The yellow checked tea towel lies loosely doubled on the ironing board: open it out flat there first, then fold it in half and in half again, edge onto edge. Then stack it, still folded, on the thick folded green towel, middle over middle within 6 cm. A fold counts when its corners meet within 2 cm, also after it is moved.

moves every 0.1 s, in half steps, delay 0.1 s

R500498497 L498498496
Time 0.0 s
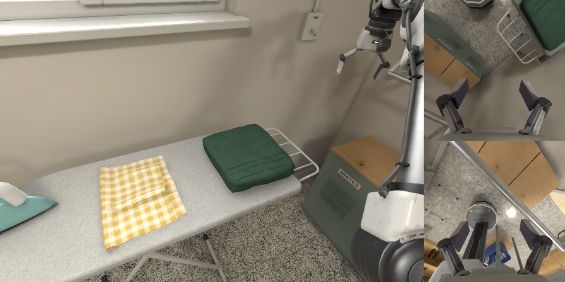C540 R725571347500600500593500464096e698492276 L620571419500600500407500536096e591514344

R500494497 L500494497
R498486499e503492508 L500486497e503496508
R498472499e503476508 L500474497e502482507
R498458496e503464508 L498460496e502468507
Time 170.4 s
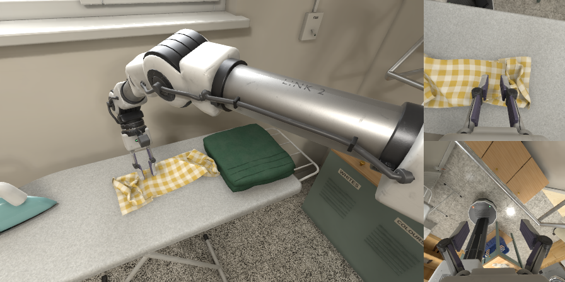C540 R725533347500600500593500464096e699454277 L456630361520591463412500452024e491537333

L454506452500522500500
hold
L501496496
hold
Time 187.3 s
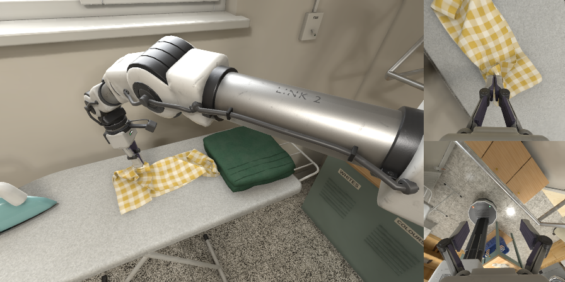C540 R725533347500600500593500464096e699454276 L449628369529596495491498400002e486538326

L498516408497508479500
L498520429499506483500
L496520444501506487500
L500528455501506490500
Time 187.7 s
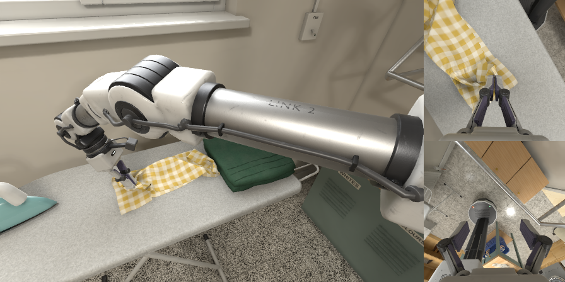C540 R725533347500600500593500464096e699454277 L447631352543590492485498401002e483542321

L500534460502504491500
L502528470501504493500
L501514480
L504502490
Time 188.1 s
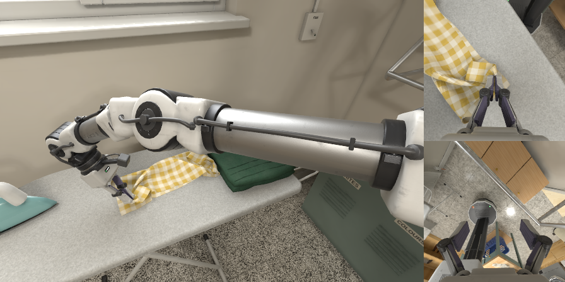C540 R725533347500600500593500464096e699454277 L447637344549587490481500402002e487556323

hold
hold
hold
hold
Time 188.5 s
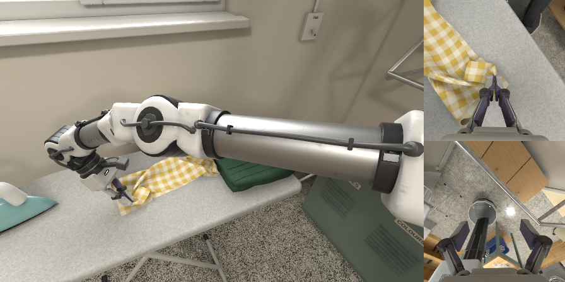C540 R725533347500600500593500464096e699454277 L447638344549587490481500402002e487557323

hold
L503498497
hold
hold
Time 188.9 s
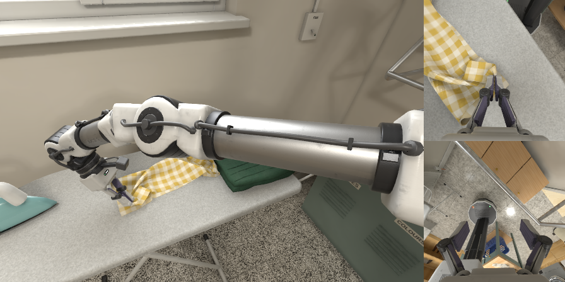C540 R725533347500600500593500464096e699454277 L447638344549587490481500402002e487557323

hold
L504496498500500500538
hold
L504496495
hold
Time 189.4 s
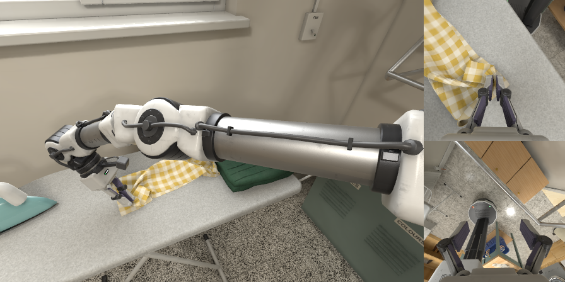C540 R725533347500600500593500464096e699454277 L447638344549587490481499402014e487558322

hold
hold
L503494497502500501500
L501482498503508503500
